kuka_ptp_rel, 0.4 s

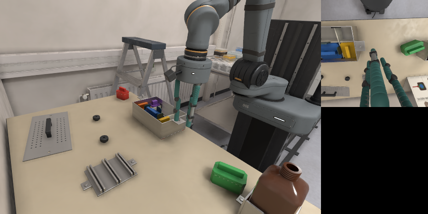R joints 11 0 6 123 -16 59 113, 477 -86 121, 1 -1 -100, -65 76 -1, 39. Torso joints 656. Base. Camera 876 233 409, -60 -66 -45, -76 64 7

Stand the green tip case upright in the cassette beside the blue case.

PTP_REL {A1 -6.91, A2 -13.00, A3 -0.52, A4 -0.05, A5 -0.31, A6 0.43, A7 -16.59}
GRIP(40.3)
